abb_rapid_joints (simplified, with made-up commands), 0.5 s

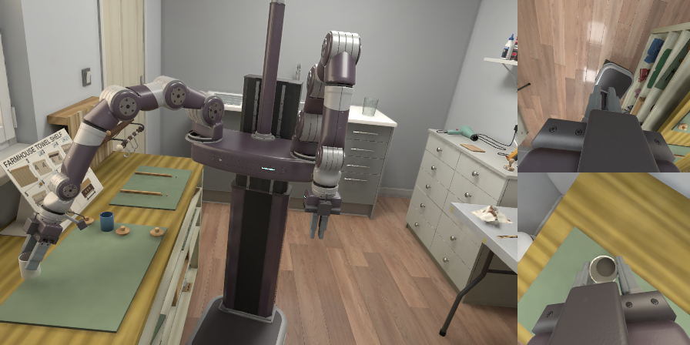R joints 30 68 17 65 0 0 0, 570 -481 89, 43 -25 -87, -50 -87 0, 45. L joints 15 21 20 127 -1 11 1, 329 260 221, 0 0 -100, 26 -97 -1, 13. Torso joints 817. Base. Camera 1254 266 739, -91 -19 -37, -24 97 10
T_ROB_R: MoveAbsJ [29.9,67.7,17.1,65.0,-0.2,0.2,0.1], v10, fine, tool0;
T_ROB_R: g_MoveTo 45.5;
T_ROB_L: MoveAbsJ [14.9,21.2,20.5,127.0,-1.2,11.3,1.2], v10, fine, tool0;
T_ROB_L: g_MoveTo 13.4;
Set_torso [817.4];
Set_base [0.0,0.0,0.0];

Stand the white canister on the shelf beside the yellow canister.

T_ROB_R: MoveAbsJ [41.5,43.1,35.9,75.7,-14.7,-4.4,11.4], v300, fine, tool0;
T_ROB_R: g_MoveTo 42.8;
T_ROB_L: MoveAbsJ [14.8,21.0,21.2,126.4,-1.1,11.4,1.2], v10, fine, tool0;
Set_base [-0.2,0.1,0.0];
